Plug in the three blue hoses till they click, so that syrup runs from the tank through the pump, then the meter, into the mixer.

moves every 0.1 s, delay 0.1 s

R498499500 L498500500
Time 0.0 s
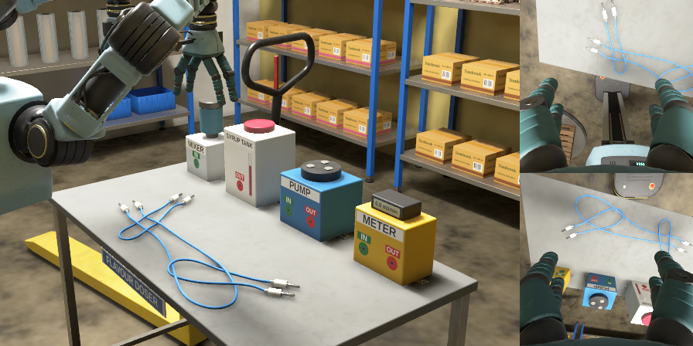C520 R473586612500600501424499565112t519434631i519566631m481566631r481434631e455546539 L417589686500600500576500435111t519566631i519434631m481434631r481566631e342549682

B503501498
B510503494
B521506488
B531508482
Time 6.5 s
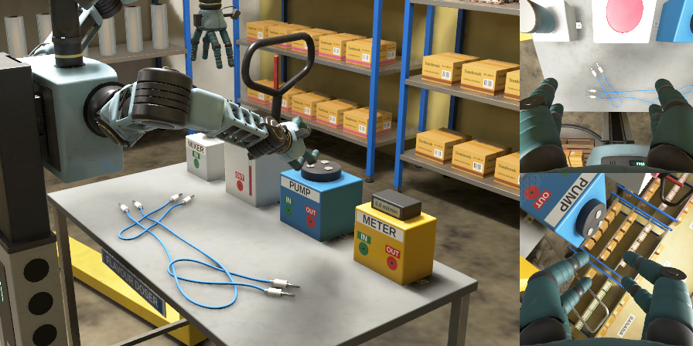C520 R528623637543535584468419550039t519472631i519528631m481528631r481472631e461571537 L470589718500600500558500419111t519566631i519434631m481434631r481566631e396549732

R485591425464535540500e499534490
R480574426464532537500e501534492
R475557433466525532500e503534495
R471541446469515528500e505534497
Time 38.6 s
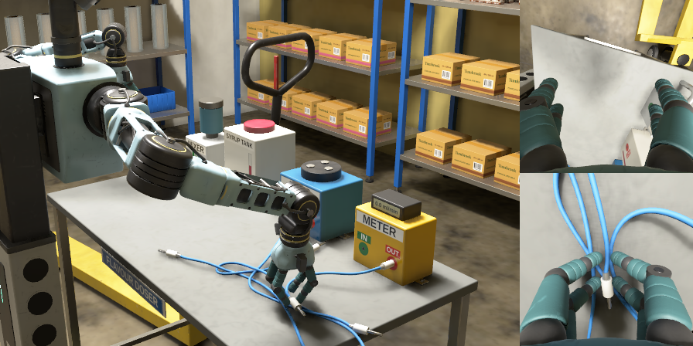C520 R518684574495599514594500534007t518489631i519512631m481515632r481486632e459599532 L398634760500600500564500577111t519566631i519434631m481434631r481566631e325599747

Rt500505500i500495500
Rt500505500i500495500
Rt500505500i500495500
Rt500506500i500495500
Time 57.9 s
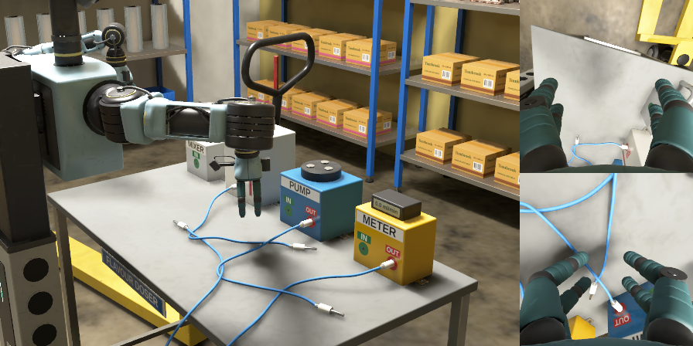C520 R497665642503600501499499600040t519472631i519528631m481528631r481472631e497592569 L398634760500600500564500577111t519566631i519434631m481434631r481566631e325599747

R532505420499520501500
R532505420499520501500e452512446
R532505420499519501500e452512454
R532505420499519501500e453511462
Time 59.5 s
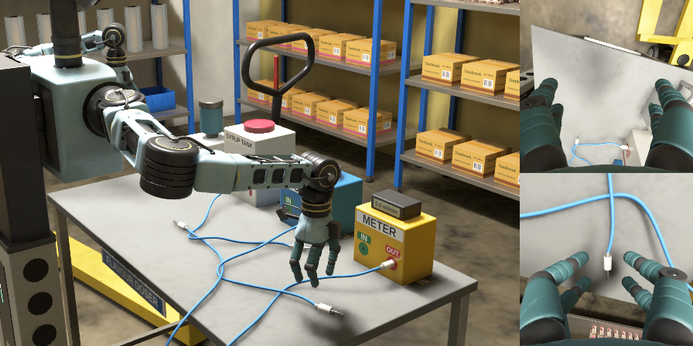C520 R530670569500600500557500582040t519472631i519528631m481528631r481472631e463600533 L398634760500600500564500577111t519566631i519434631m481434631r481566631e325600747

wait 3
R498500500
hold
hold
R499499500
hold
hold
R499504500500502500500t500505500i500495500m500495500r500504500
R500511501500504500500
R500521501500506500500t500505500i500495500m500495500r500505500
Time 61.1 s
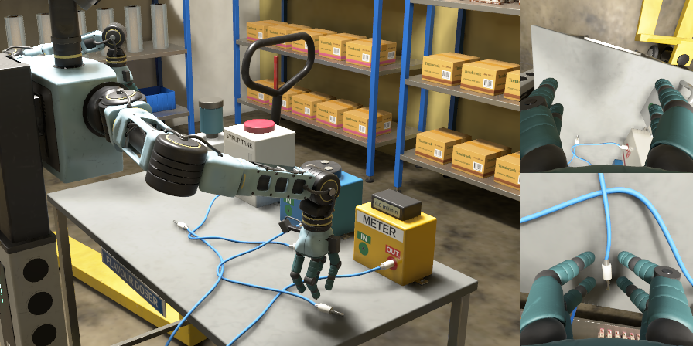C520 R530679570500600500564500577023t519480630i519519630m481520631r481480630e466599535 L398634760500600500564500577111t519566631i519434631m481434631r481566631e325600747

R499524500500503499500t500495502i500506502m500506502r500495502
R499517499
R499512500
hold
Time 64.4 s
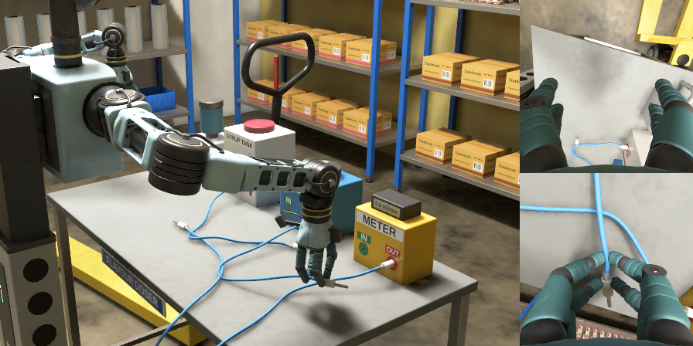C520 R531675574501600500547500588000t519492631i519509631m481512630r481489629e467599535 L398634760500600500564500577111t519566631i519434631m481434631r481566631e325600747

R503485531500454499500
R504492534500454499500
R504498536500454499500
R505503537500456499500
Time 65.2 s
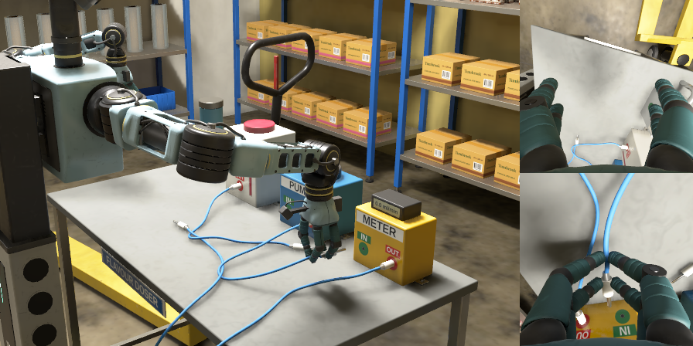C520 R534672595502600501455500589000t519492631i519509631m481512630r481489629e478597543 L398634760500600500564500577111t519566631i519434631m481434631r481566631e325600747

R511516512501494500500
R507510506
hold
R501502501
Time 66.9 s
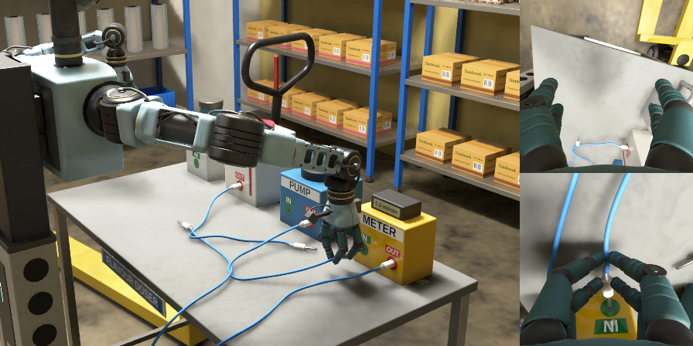C520 R548678606502600501447500585000t519492631i519509631m481512630r481489629e491596557 L398634760500600500564500577111t519566631i519434631m481434631r481566631e325600747

R515499510
R515499510
R515500510
R515500510
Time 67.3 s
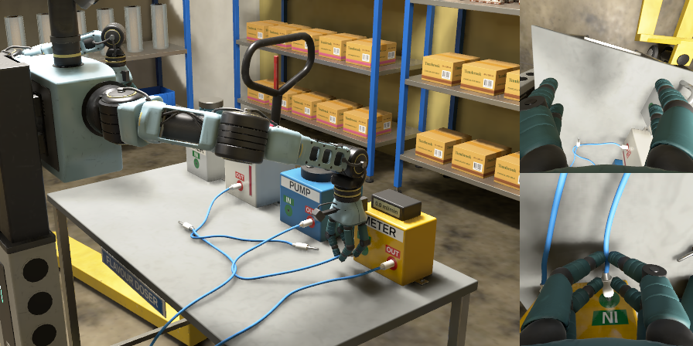C520 R551678609502600501448500585000t519492631i519509631m481512630r481489629e494596562 L397634760500600500564500577111t519566631i519434631m481434631r481566631e325600747

R516500510
R516500510r500547451
hold
hold
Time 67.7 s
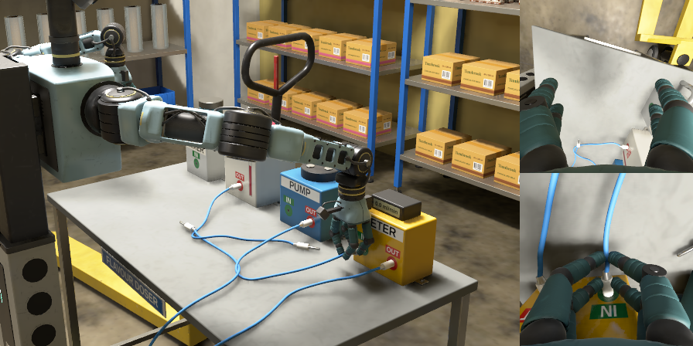C520 R553678610502600501448500585000t519492631i519509631m481512630r481489629e496596566 L397634760500600500564500577111t519566631i519434631m481434631r481566631e325600747

R506500503
R503500501
R500500499
R498500498
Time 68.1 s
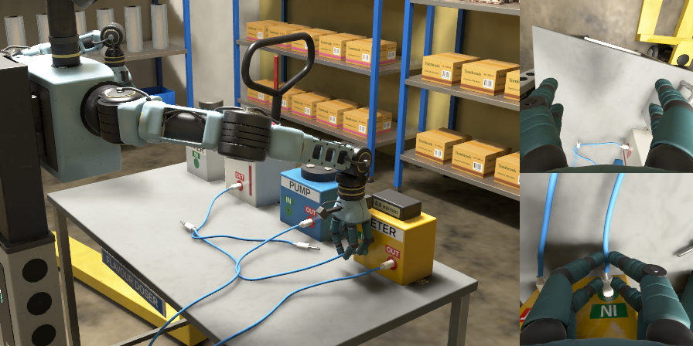C520 R553678610503600501448501585000t519492631i519509631m481512630r481489629e496596566 L397634760500600500564500577111t519566631i519434631m481434631r481566631e325600747

R497500498
R498500498
hold
hold
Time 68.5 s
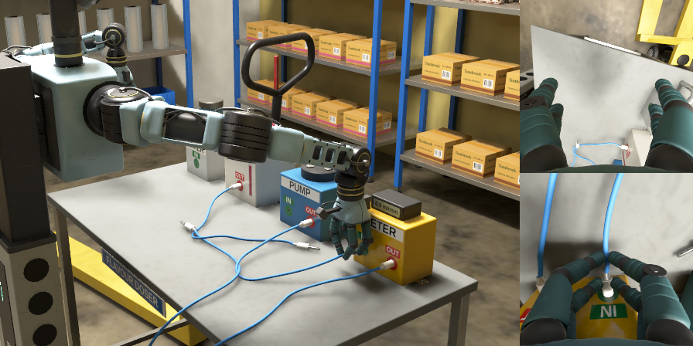C520 R553678610503600501448500585000t519492631i519509631m481512630r481489629e495596564 L398634760500600500564500577111t519566631i519434631m481434631r481566631e325600747

Rt500539467i500450445m500452451r500547453 L499501499t500494500i500506500m500506500r500494500
R498499498t500524486i500461472m500463476r500535477 L499502499t500488500i500512500m500512500r500488500
R497495498t500482505i500503503m500509505r500489506 Lt500488500i500512500m500512500r500488500
R495489496t500446501i500552501m500549502r500450503 Lt500489500i500511500m500511500r500489500
R491479493500497500500t500439497i500561497m500557498r500442498 Lt500489500i500511500m500511500r500489500
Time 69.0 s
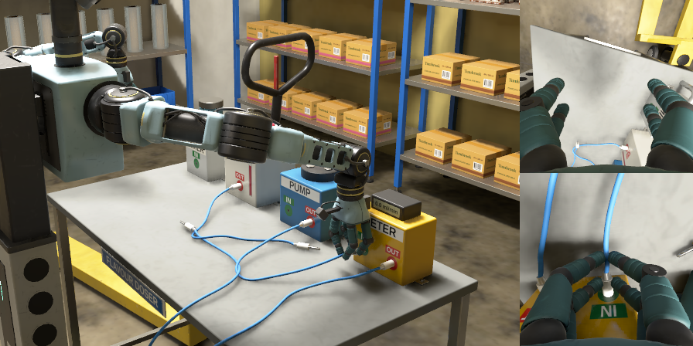C520 R553678610503600501448500585002t519491632i519509632m481513631r481488631e495596564 L398635760500600500564500577095t519555631i519444631m481444631r481556631e325600747

R486469490500492500500t500458494i500556492m500547495r500453495 Lt500489500i500511500m500511500r500489500
R478462487500482501500t500485496i500524494m500521495r500479495 Lt500489500i500511500m500511500r500489500
R470459485500473501500t500498499i500506498m500505498r500495498 L499500500t500489500i500511500m500511500r500489500
R461458486499463501500t500501500i500498501 Lt500489500i500511500m500511500r500489500
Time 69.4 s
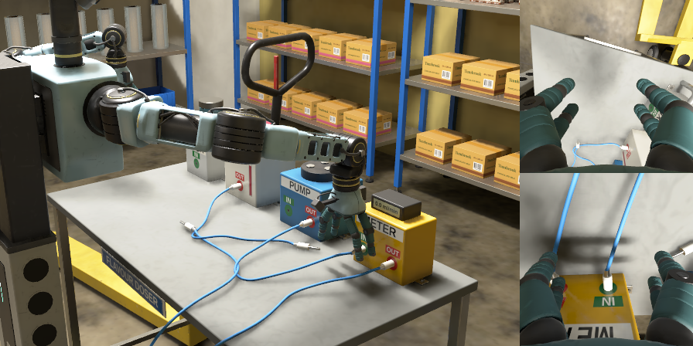C520 R549670607503600502442501581112t519433631i519568630m481566631r481434631e491595558 L398635760500600500564500577070t519542631i519456631m481456631r481544631e325600747

R456458488499457501500 Lt500489500i500511500m500511500r500489500
R452457493499453501500 Lt500495500i500510500m500510500r500490500
R450457497499451501500 Lt500496500i500505500m500505500r500495500
R448456501498451501500 Lt500495499i500506499m500506499r500494499
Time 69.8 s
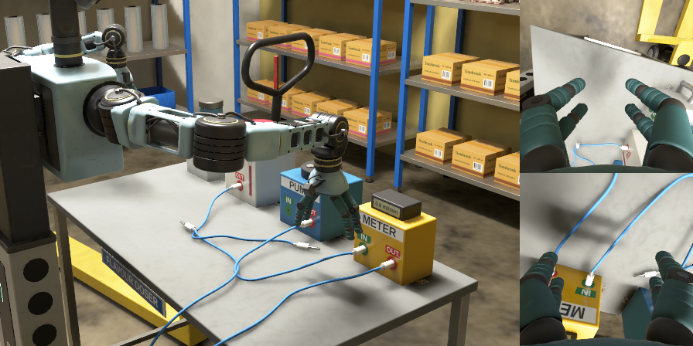C520 R537657603503600502414501551112t519434631i519566631m481566631r481434631e483594547 L398635760500600500564500577045t519530631i519468632m481468632r481532632e325600747

R448457502498451501500 Lt500486496i500519494m500519494r500481494
R449457503498452501500e483505487 Lt500501500i500501500m500501500r500499500
R452460503499454502500e486505490 Lt500504501
R460467502499462501500e490505494
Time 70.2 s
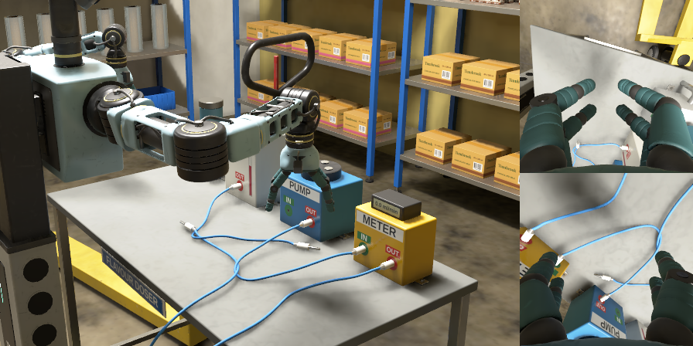C520 R522644603502600501400502502112t519434631i519566631m481566631r481434631e476595541 L398635760500600500564500577025t519521629i519480629m481480629r481520629e325600747

R470475501499471501500e493503496
R481485500e497501498 Lt500501500
R490492500499491501500e499500500 Li500499500m500499500
Re500501501
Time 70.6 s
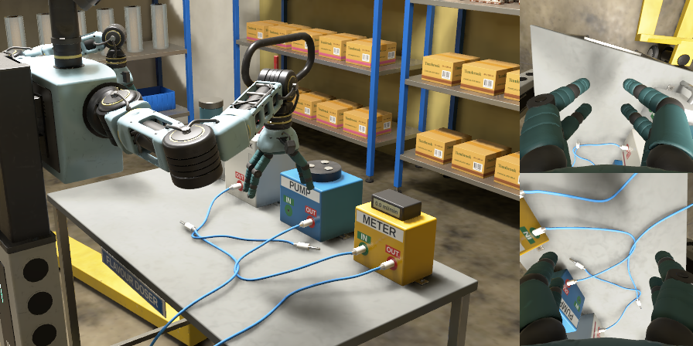C520 R511635604501600501405502468112t519434631i519566631m481566631r481434631e473597539 L398635760500600500564500577039t519528631i519472631m481472631r481528631e325600747

hold
hold
hold
hold
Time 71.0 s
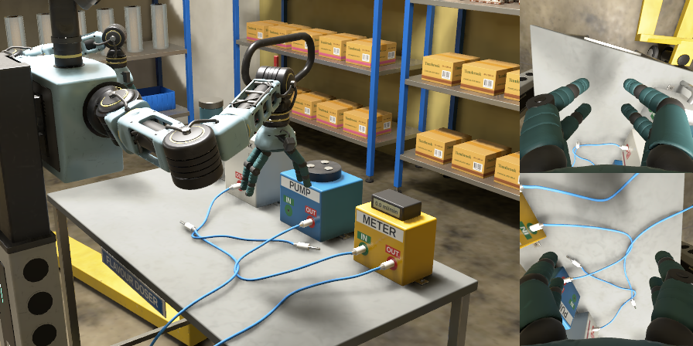C520 R511634604501600500406501465112t519434631i519566631m481566631r481434631e473597539 L398635760500600500564500577040t519528631i519472631m481472631r481528631e325600747

hold
hold
L499500500
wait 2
L500500499
R499500499 L505500495499500498500
L514499488496501496500
L528498476491501493500
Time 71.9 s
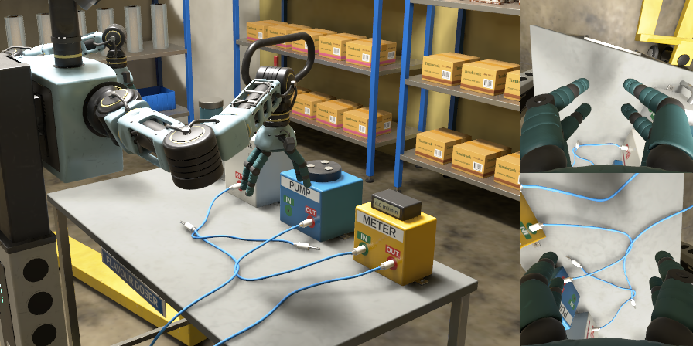C520 R511634604501600500406501465112t519434631i519566631m481566631r481434631e473597539 L398635760500600500564500577040t519528631i519472631m481472631r481528631e325600747

L542496462485501490500
L555494446478500487500
L565490428470498486500
L573484410462494486500
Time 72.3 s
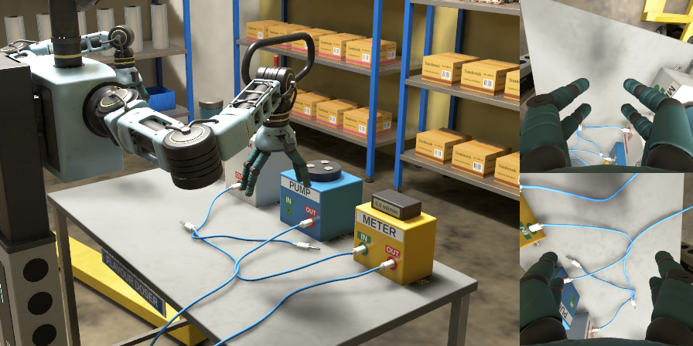C520 R511634604501600500406501465112t519434631i519566631m481566631r481434631e473597539 L409635750509599488565504576040t519528631i519472631m481472631r481528631e330595750

L578476393454489489500
L582468380446482495500
L584460372438475503500
L585456371433467514500e584488508
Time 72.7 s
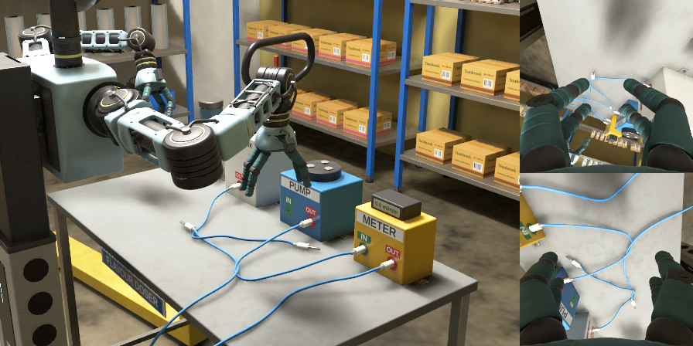C520 R511634604501600500406501465112t519434631i519566631m481566631r481434631e473597539 L430630725521587456561523575040t519528631i519472631m481472631r481528631e345584756

L587458376430460526500e591497501
L587469385431454539500e594504493
L585488397435450552500e596515484
L580510413443446561500e592522475
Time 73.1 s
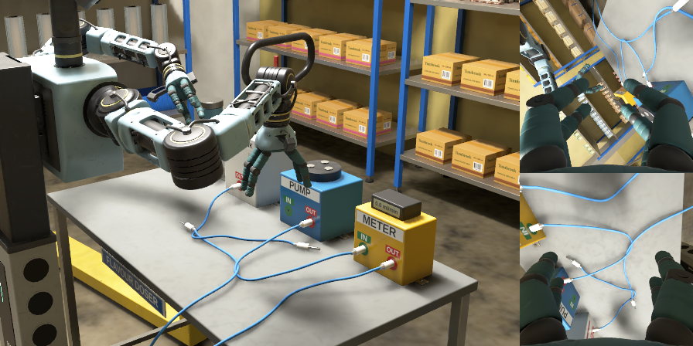C520 R511634604501600500406501465112t519434631i519566631m481566631r481434631e473597539 L462615681537540416523583550040t519528631i519472631m481472631r481528631e372580758

L572531434455444564500e582522469
L559547456468442564500e570518465
L539561476483443563500e559509462
L514570488495448563500e550504461
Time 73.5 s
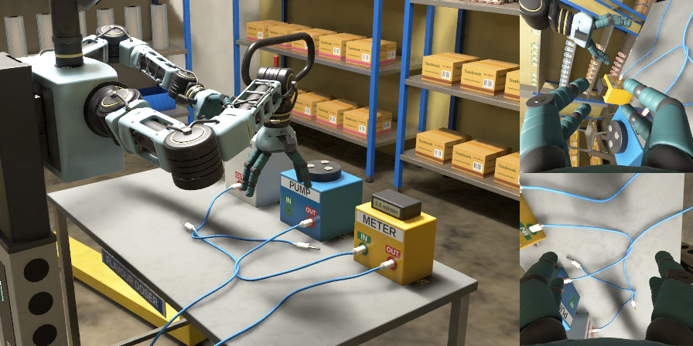C520 R511634603501600500406501465112t519434631i519566631m481566631r481434631e473597539 L488619658563527427452587491040t519528631i519472631m481472631r481528631e400584750

L487572493505453561500e543499461
L463569495511460560500e539498459
L443560495516467557500e534496460
L432548496519475553500e529496462
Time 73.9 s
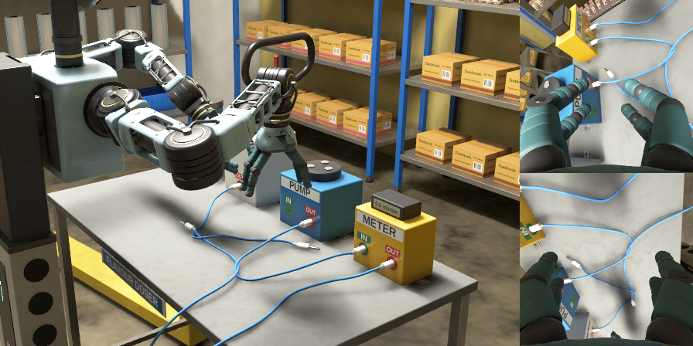C520 R511634604501600500406501465112t519434631i519566631m481566631r481434631e473597539 L490642656562568461423543454040t519528631i519472631m481472631r481528631e414585739

L427534497520481547500
L430522498519487541500
L438512499517491533500
L450505500514494526500
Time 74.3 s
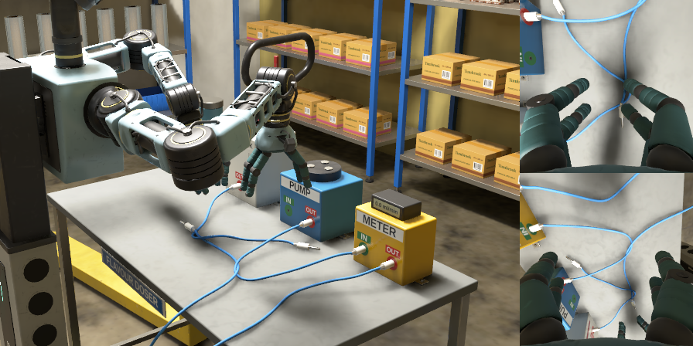C520 R511634603501600500406501465112t519434631i519566631m481566631r481434631e473597539 L469656655524596487422511439040t519528631i519472631m481472631r481528631e422584729

L465501500510497518500
hold
L490499501
hold
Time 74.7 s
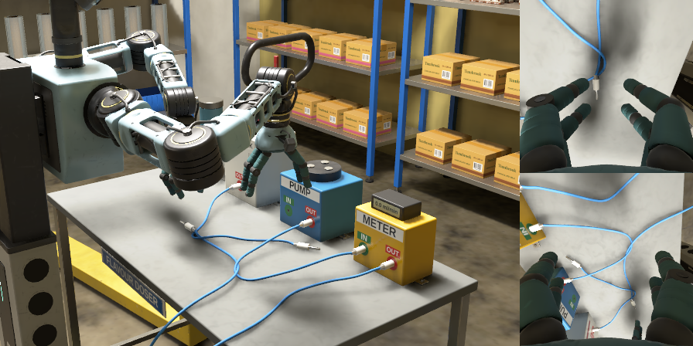C520 R511634603500600500406501465112t519434631i519566631m481566631r481434631e473597539 L457657655503600498423501436040t519528631i519472631m481472631r481528631e425584724

hold
hold
hold
L501505502
L504512504500499500500
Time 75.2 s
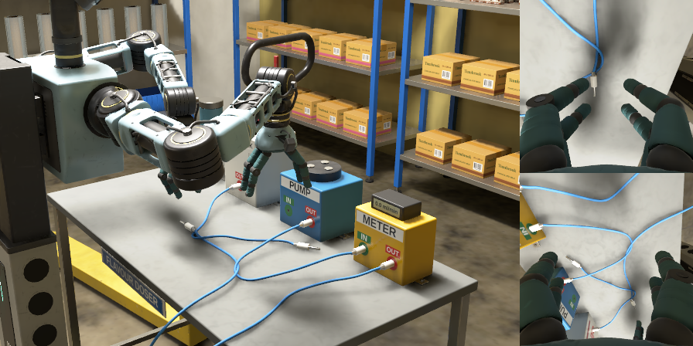C520 R511634604500600500406501465112t519434631i519566631m481566631r481434631e473597539 L455657655500600500423500436040t519528631i519472631m481472631r481528631e425584723

L510523508
L514531511
L513532511
L511526510
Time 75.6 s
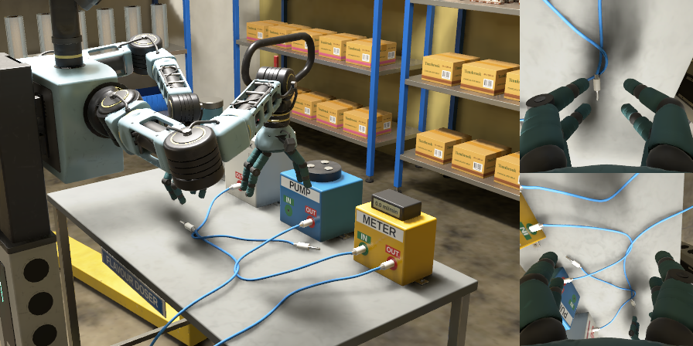C520 R511634603501600500406501465112t519434631i519566631m481566631r481434631e473597539 L457661656500600500424500435040t519528631i519472631m481472631r481528631e425587723

L506516506
L503508504
hold
hold
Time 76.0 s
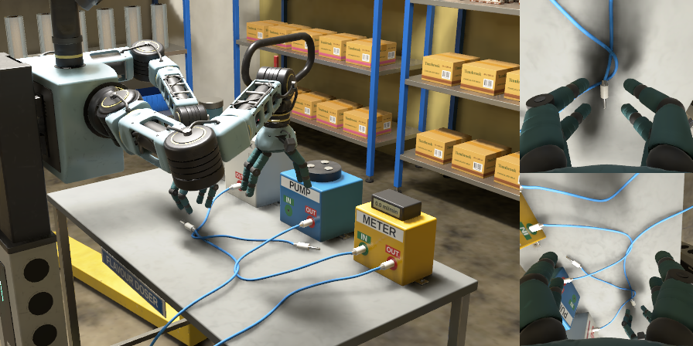C520 R511634604501600500406501465112t519434631i519566631m481566631r481434631e473597539 L461669659500600500424500435040t519528631i519472631m481472631r481528631e426591723

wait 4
L498499501
hold
hold
hold
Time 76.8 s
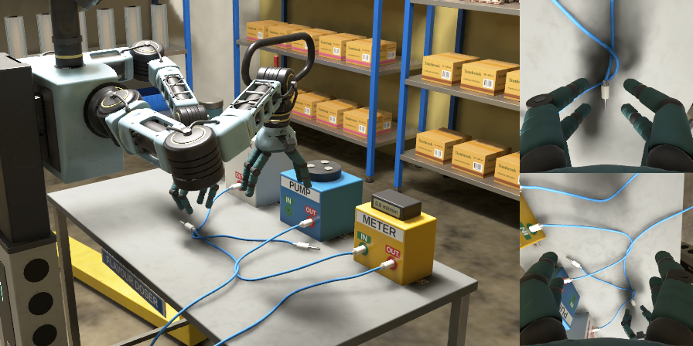C520 R511634604500600500406501465112t519434631i519566631m481566631r481434631e473597539 L461670660500600500424500435040t519528631i519472631m481472631r481528631e426591724

L494505505t500495500i500506500m500506500r500494500
L489512512
L482522521501499500500t500495500
L477530528t500495499i500508498m500508498r500492498e489508520
L476533528t500483494i500526489m500526489r500474489e488508520
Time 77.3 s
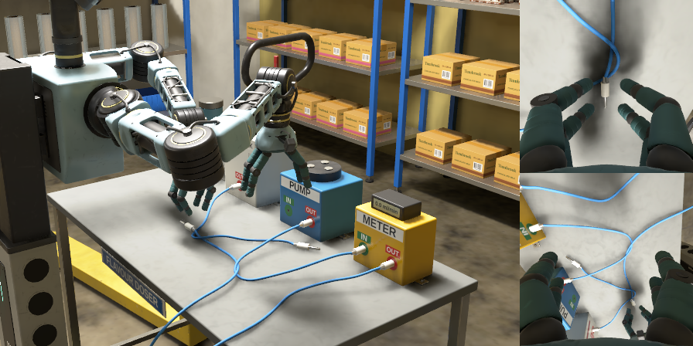C520 R511634603500600500406501465112t519434631i519566631m481566631r481434631e473597539 L459673662500600500424500435030t519523631i519477631m481477631r481523631e424592726

L479533524t500493498i500511497m500511497r500489497e491510515
L486530516t500504502i500494502m500494502r500506502e495511507
L493524507
L499516499t500506502
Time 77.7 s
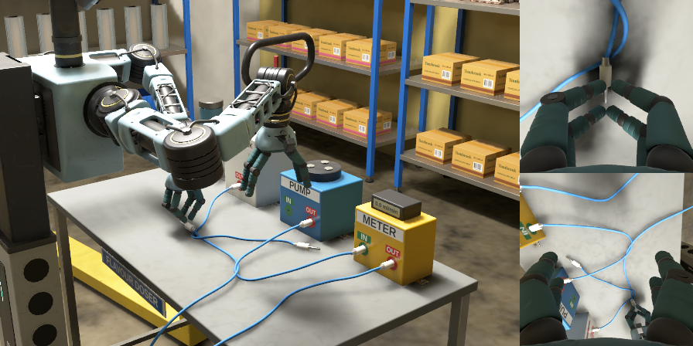C520 R511634604500600500406501465112t519434631i519566631m481566631r481434631e473597539 L452683670500600501424500435009t519515629i519490628m481490628r481510628e421595731

L504509493
L509504487500502500500
L514501482500503500500
L516500478500506500500
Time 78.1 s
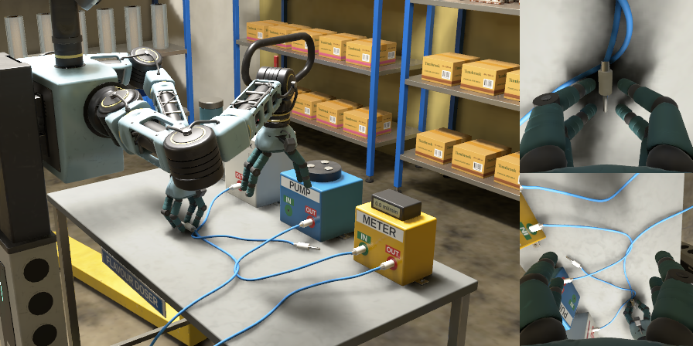C520 R511634603500600500406501465112t519434631i519566631m481566631r481434631e473597539 L453687669500600501424500435025t519521631i519480631m481480631r481520631e422597729

L516500477500508500500
L513501480499508499500
L509501485i500502500
hold
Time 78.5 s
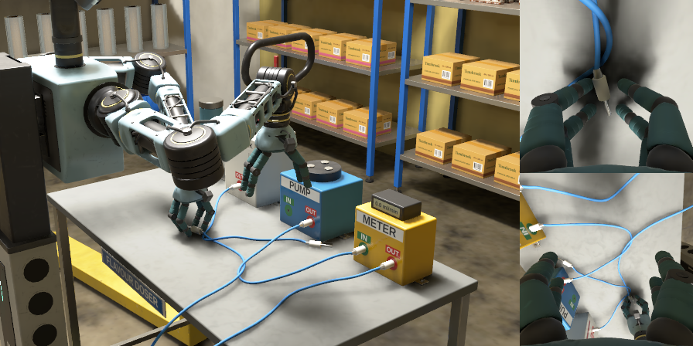C520 R511634604501600500406501465112t519434631i519566631m481566631r481434631e473597539 L459687662499600501420500440027t519521631i519477631m481479631r481520631e426599723

L502500496
L500500499500501500500i500502500
hold
Li500502500
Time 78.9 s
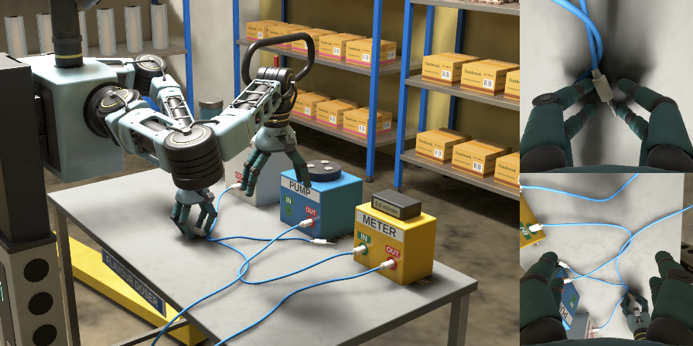C520 R511634604501600500406501465112t519434631i519566631m481566631r481434631e473597539 L460687660500600500418500442026t519521631i519478631m481479631r481521631e427600721

hold
Lt500495500m500505500r500495500
Li500501500
Lt500495500r500495500
